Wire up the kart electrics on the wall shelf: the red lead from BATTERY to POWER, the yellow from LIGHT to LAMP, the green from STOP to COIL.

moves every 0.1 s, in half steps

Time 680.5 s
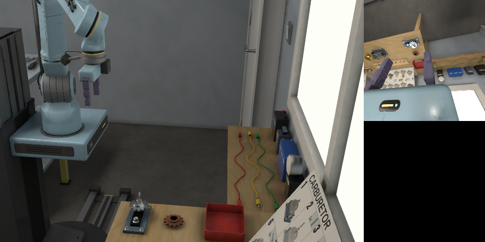C524 R440606540500600500510500599072e395533605

hold
B500495500
B500484500
B500474500
B500473500
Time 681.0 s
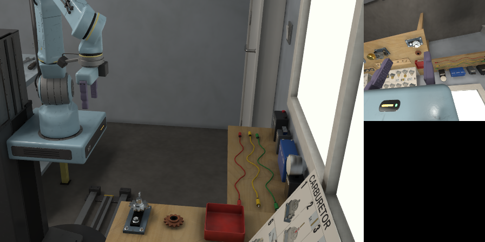C524 R440606532500600500510500599072e395533599

B500485500
hold
hold
hold
hold
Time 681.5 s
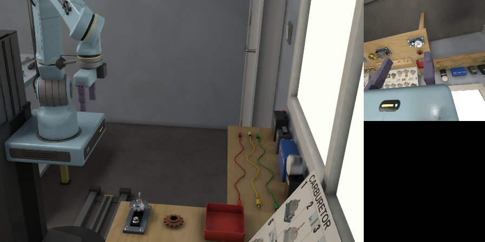C524 R439606530500600500510500599072e394533595

hold
R511506511
R526514522501502501500
R546524542504508501500
R560534556507516504496
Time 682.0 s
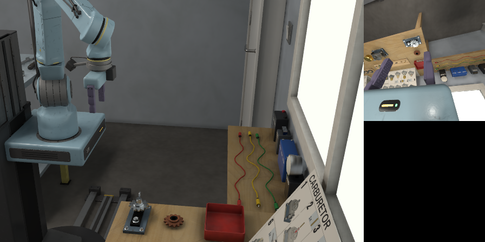C524 R447610537499600503514498599072e396533595

R570538566511524506500
R573538566514528506495
R571540567516532507500
R573540569517534508497
R573538566517534508500
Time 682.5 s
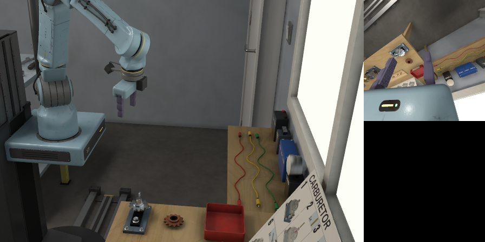C524 R466621555495598517542487590062e405536589

R573538563517532508497
R573538566517532508500
R573538566516534507497
R571538564517534505500
R574538564517534505500
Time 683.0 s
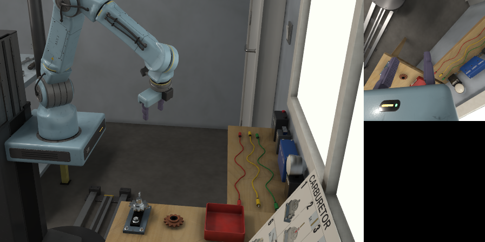C524 R487632573496594534569478569056e420543582

R573536563516532507500
R571536564516532507494e555534481
R573538563517532505500
R571538561518532507497
R574538564517534508500
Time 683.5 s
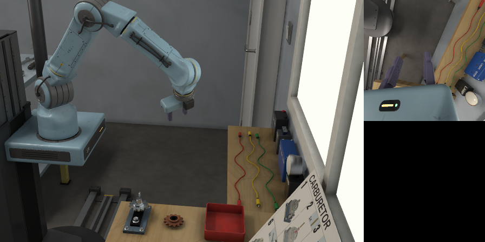C524 R507642591501587549588476540048e436552578

R573538563516534507500
R570538563517534505500
R573538563517534505494
R574538561516532507500
R574538561516532507497
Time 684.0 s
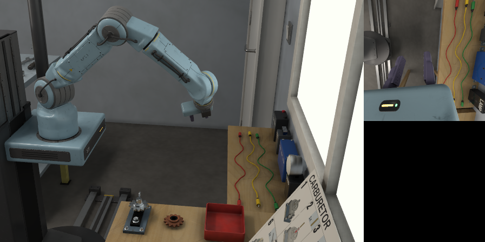C524 R526653608512580559598480508040e452563580

R573538563517534505500
R571538561517534505497
R573538563516534507500
R573538560516534507500
R574538561517534505500
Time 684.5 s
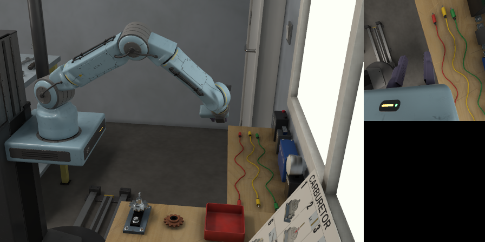C524 R546664626526571565596489474036e466576586

R573538560517534505495
R573542560516534507500
R570546554514530506500
R560552545511524503500
R550556532507516501500
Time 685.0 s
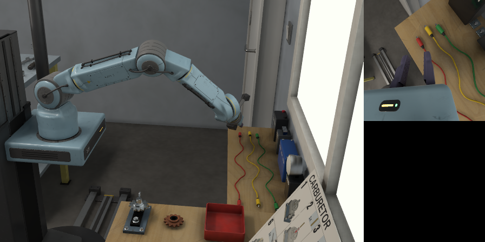C524 R564677641539565565586500449031e478593595

R533550515503510500500
R518538501501504499497
R507518496
hold
R500500497
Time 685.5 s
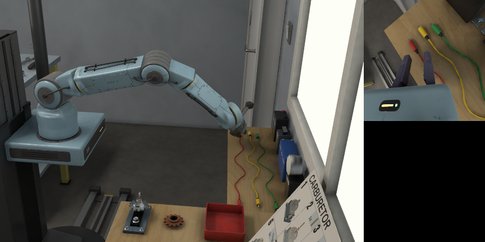C524 R567684642541564565584500446028e482602596

hold
hold
hold
R503508511
R504518524e507518507
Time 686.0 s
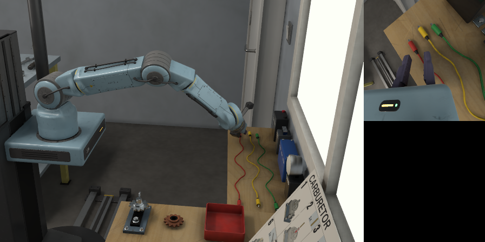C524 R568685643541564565584500446028e482602597

R505528535
R505532538
R505528532
R503520523
R502514513
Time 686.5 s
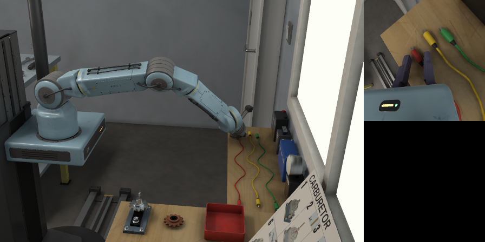C524 R569692651541564565584500446028e484609601

R501508507
R500504503
hold
hold
R500500500500500500472
hold
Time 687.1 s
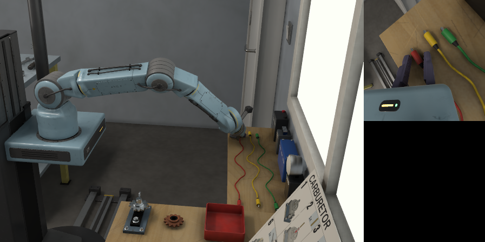C524 R569693652541564565584500446025e485610602

hold
hold
hold
hold
hold
hold
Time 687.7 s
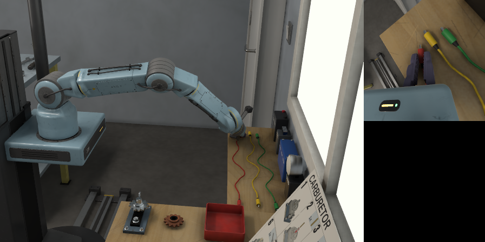C524 R569693652541564565584500446012e485610602

R499486499499504501500
R499474499499510501500
R501470501497522503500
R508476500496532504500
R514478500496536504500
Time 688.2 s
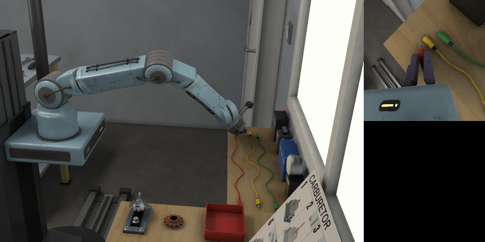C524 R569687652549566556575500434012e483602603

R517482500496536504500
R523488500496538504500
R524490501497538503500
R524492501499538501500
R524492498500538500500
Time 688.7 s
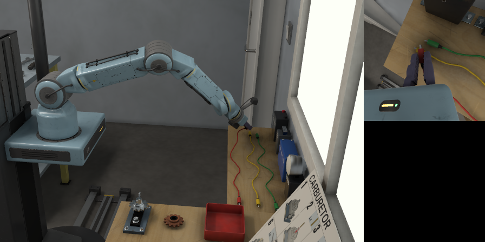C524 R575684651563570534548500412012e482597612

R524494498500536500500
R524494498501538499500
R524496501501538496500e502510533
R525498500501538496500e503514537
R525496503500536494500e503516540
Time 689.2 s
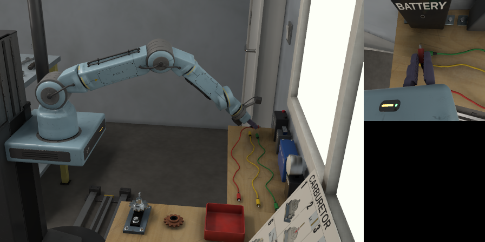C524 R582683651572568511514501401012e483599622

R524496501500536494500
R523498503500528494500
R520498505500520494500
R513500504500512497500
hold
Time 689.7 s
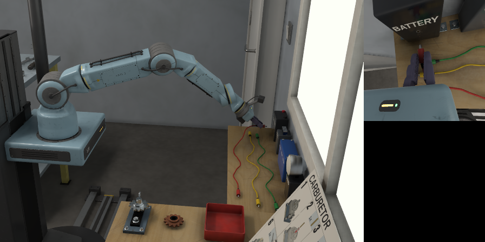C524 R587682652576565493491500400012e484604630

hold
hold
hold
R513498498
R523496497
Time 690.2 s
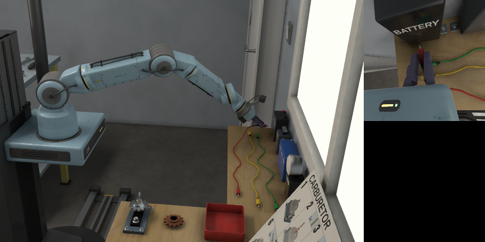C524 R589682651576565493491500400012e484605630

R525498497
R527498498499500499500
R523500500
R518500498
R514498497
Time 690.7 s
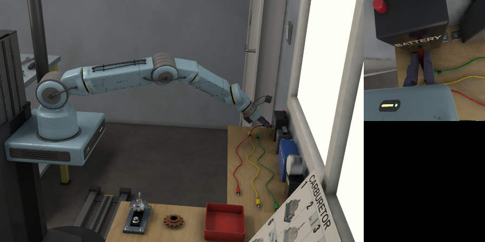C524 R594682651576565493491500400012e486613629

R517498497
R520498497
R518498496
R514498497
R508496497
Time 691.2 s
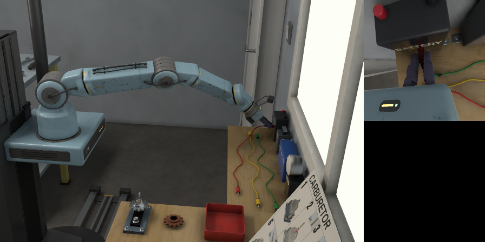C524 R596682651575566493491500400012e487616628

R504496499
R499496499
R497496500
hold
hold
R497496500500500500512
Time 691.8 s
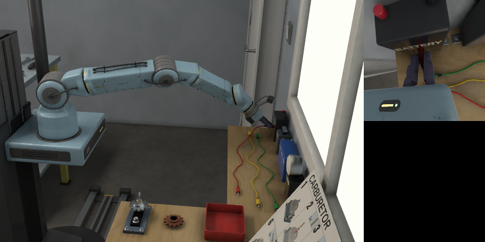C524 R596682651576565493491500400012e487615629

hold
hold
R500500500
hold
hold
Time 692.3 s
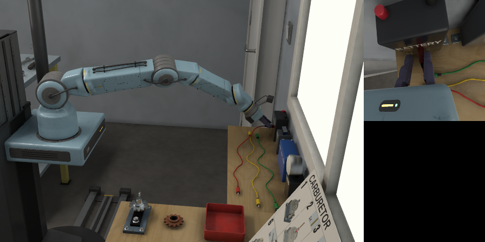C524 R596682651576565493491500400024e487615629

R494486497
R487472490500502500500
R480464463500506500500
R474472435501514501500
R464482414500524503500
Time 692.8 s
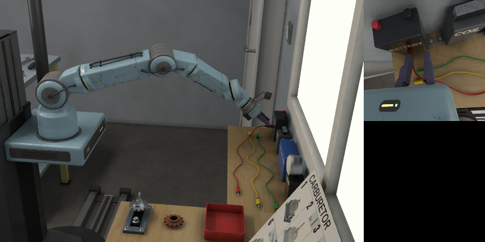C524 R591675641575565488483500401024e484603625

R457494407500532503500
R452500403501538504500
R449502400501538504503
R451502402500538503500
R451500402500538503500
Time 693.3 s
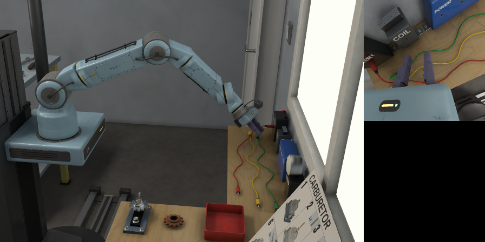C524 R578674614565567464452500413027e480591621

R452502406501538501500
R451502402500540500500
R452502403499538501500
R452500406499538501500
R451502404499538499500
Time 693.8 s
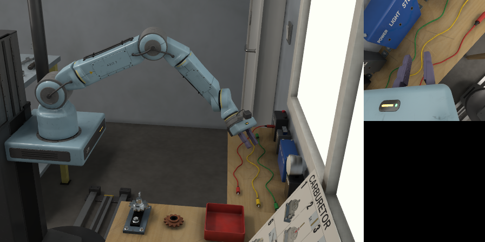C524 R564674588548567443424500435027e478586616

R451502404499538499500
R452504403499538499500
R455510409497536500500e503510469
R460530421497532500500e508524472
R468544435499526499500
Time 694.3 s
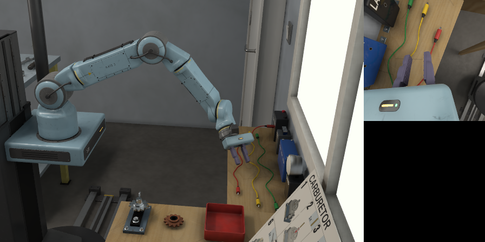C524 R552679564528565429407500463027e478587609

R477542455497516500500
R487532473497508500500
R494518489
hold
hold
hold
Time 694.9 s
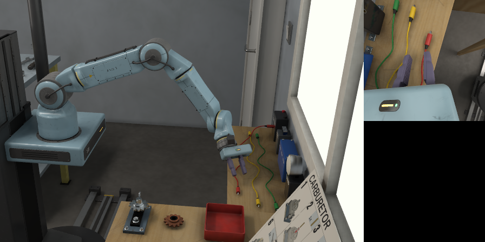C524 R549684559524564427405500468027e480593608

hold
R497508489
R495516473
R494524460503500500500
R492526456
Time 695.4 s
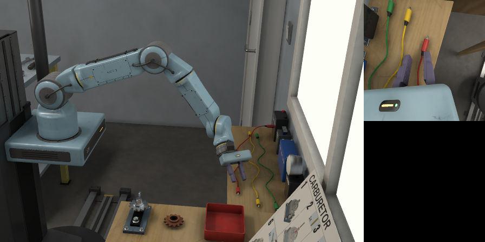C524 R548688553524565428405500468027e481595605

R494524463
R497520477
R498512487
R500508492
hold
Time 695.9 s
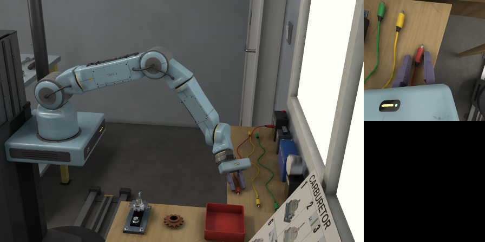C524 R547692548524565428405500468027e481598601

hold
R499500501500500500473
hold
R500500500
hold
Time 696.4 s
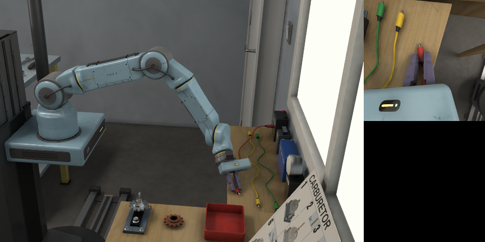C524 R547692548524565428405500468012e481599601

hold
hold
hold
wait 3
R499484501500498500500
R499468504500496500500
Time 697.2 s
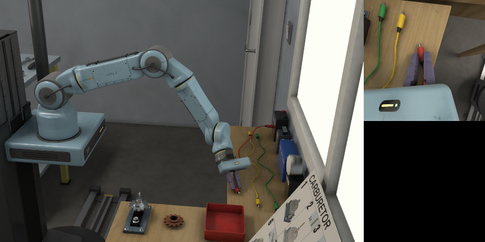C524 R547690548525565428406500467012e481597601

R510462518500486500500
R524466535500472500500
R533476546500466500500
R534484548499464501500e493482507
R537492548499462501500
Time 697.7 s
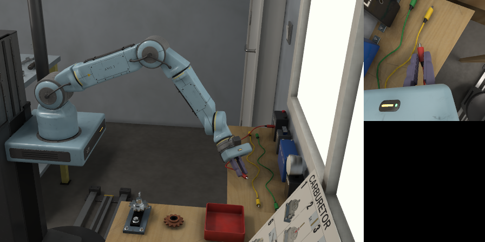C524 R555683559543565437418499443012e478590604

R537494548500462500500
R537496551500464500500
R537498551500464500500
R537498548500464500500
R537496548500464500500
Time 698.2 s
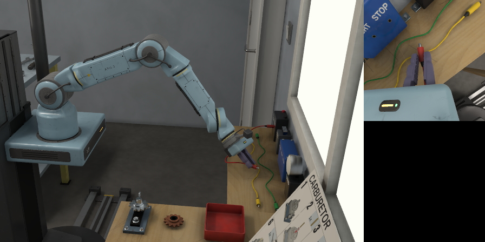C524 R565683572562565456442499418012e478589604

R537496548500462500500
R537498548500462500500
R539498549500462500500
R537498551500464500500
R537498551501464499500
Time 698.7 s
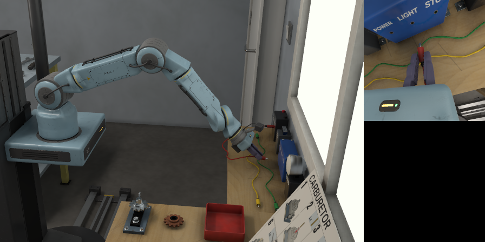C524 R575682586573565480474499403012e478591599

R536498549503466500500
R527498544501476501500
R519498538500486500500
R510500521
hold
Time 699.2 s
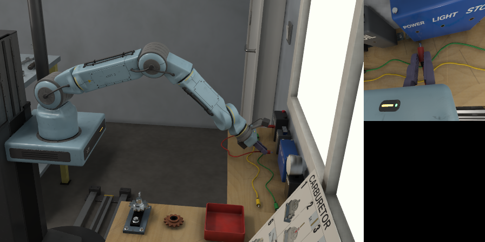C524 R581682595575565492489500401012e480595598

R500500500
hold
R501500499
R510500498
R520498500501502501500
R524498501
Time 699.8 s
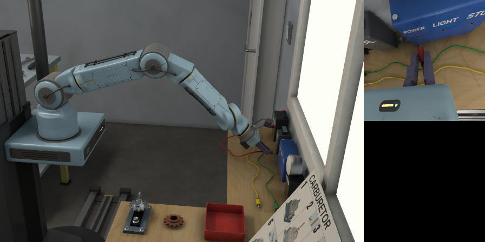C524 R584682595575566491488500401012e481597601

R524498501
R521498498
R517500500
R516500498
R516500498
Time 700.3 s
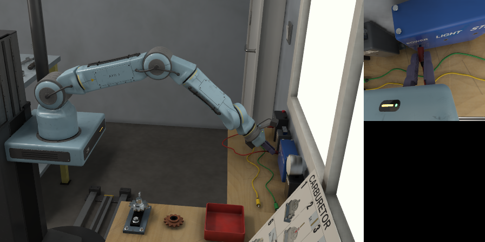C524 R588682594574566491488500401012e483601607

R516500498
R517498500
R516500498
hold
R503500500
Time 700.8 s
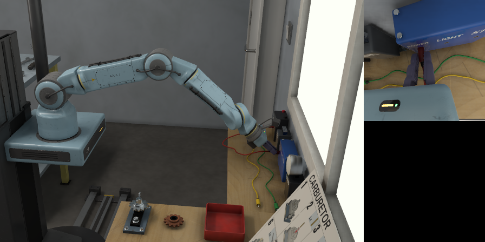C524 R589682594574567491488500401012e484602609

R497500500
hold
hold
R497500500499500501512
hold
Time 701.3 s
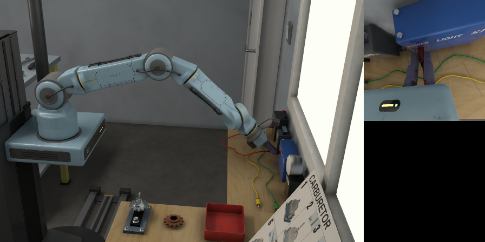C524 R589682594574566491488499401014e484602609

hold
hold
hold
hold
R493484499
R486472503501498501500
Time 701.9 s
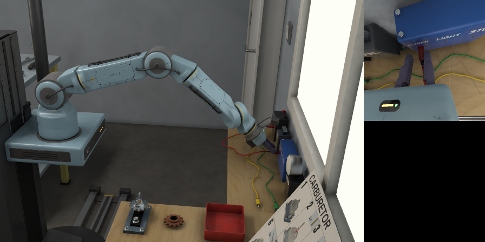C524 R588679594574566491488499401024e483600609

R483478523501488504500
R488496544502478510500
R492506548500470511500
R491508547499464513500
R491510541499464513500
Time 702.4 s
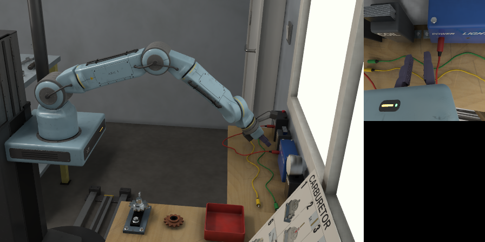C524 R585679605568573509513500401024e482596607

R493510544499464513500
R493510544499462510500
R493510544499462507500
R491510544500462503500
R492510545500462500500
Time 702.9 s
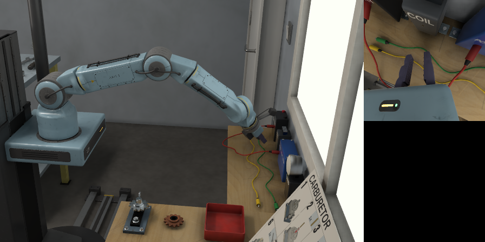C524 R583682618556577530547500412024e483601606

R492510545501462499500
R492510545503462497500
R492510543504464496500
R491508544507464493500
R492510545508462491500
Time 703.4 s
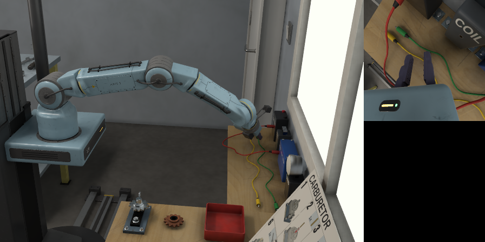C524 R581684630545573551575500433024e484608602

R492508543510464493500
R492508543513464493500
R491508541513466493500
R491510541511474494500
R492508537507482496500
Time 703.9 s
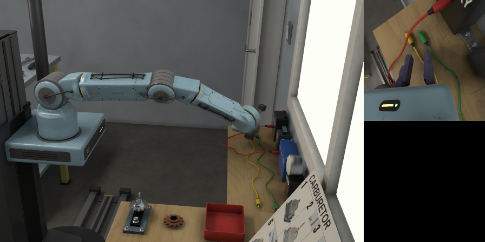C524 R578686641532565569591501458024e487620602

R496504521
hold
hold
R499500499
hold
R500500500
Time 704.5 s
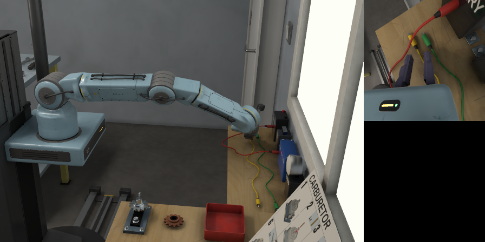C524 R578687643531564570592500460024e487622603

R500502503
R502508510
R503516523
R505522535500498500500
R505522544
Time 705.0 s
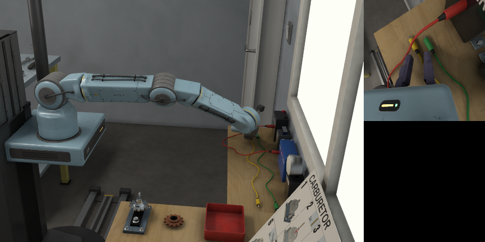C524 R579690647530564570592500460024e488625606

R503516540
R502512530
R502508516
R502504510
R501502504
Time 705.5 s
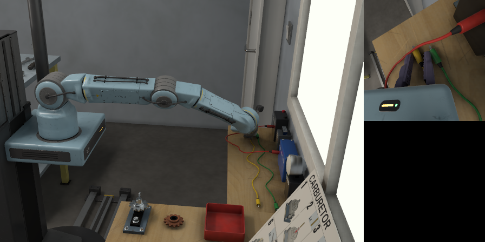C524 R579693654530564570592500460024e488629611

hold
hold
R499500501500500500476
hold
hold
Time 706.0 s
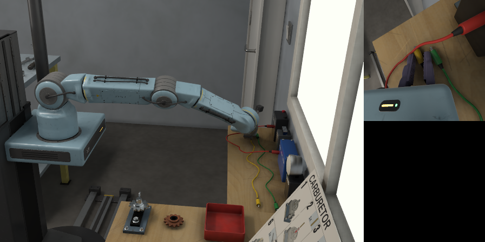C524 R579693655530564570592500460014e488629611

hold
hold
hold
hold
hold
R493494487
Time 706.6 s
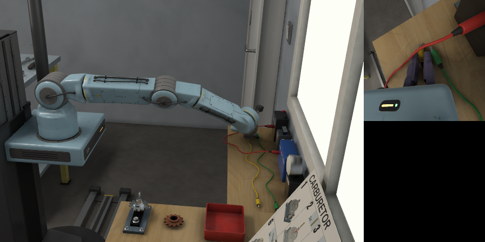C524 R579693655530564570592500460011e488629611

R484490473500502500500
R477486458501512499500e487438436
R473486451501522499500
R478474448501528499500
R491458452503534500500
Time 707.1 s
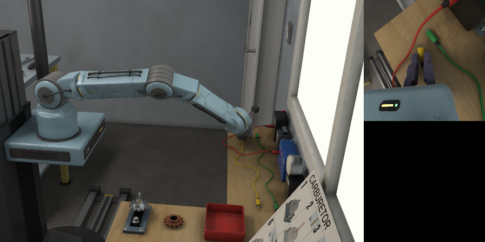C524 R574689644541563566585500447011e484613596

R502452449503538500500
R506458442501538499500
R509472436501536499500
R509482431501536499500
R508490429500538500500
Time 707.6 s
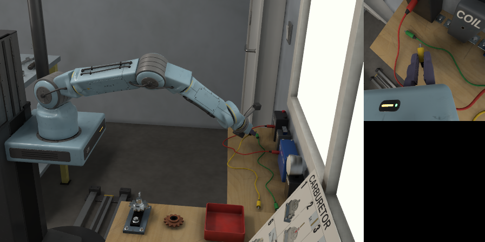C524 R575679628562562549562500422011e478601585

R509494428500538500500
R509496431500538500500
R508498429500538500500
R508498429499538501500
R509498428499536501500
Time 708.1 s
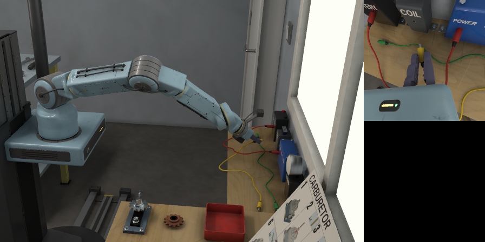C524 R577678608574562524530500405011e474601576

R508498429499536501500
R508500429500538503500e497494500
R509502428500538503500e503496508
R509506431500536503500e504500510
R508514441500526503500e506508506
